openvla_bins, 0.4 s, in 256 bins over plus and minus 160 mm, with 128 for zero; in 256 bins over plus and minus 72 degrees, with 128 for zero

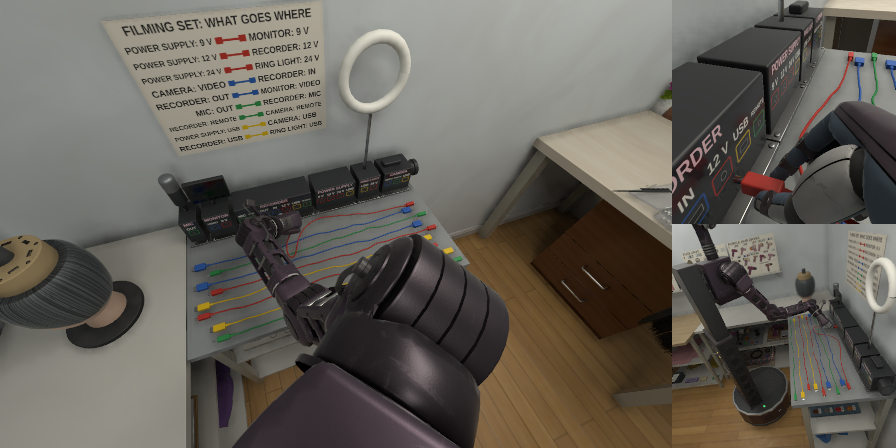R -146 -18 825, -18 -2 98, 95 -26 17, 2, tips 15 28 105, 13 50 106, 5 37 55, -9 35 49, -18 34 45. Base. Head -59 52. Camera 697, 0 -61 -79

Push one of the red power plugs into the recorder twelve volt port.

125 123 132 130 126 125 0 128 128 128 128 128 128 128 128 128 128 128 128 128 128 128 128 128 128 128 128
